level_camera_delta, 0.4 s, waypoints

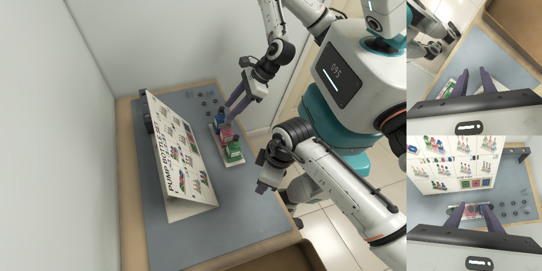R 93 533 508, -47 88 -2, -5 0 100, 56. L 175 577 233, 0 100 0, -46 0 -89, 35. Base. Camera 754, -1 81 59, 100 1 0

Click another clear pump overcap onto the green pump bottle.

R479507592501493485500 L500500500 B500500500
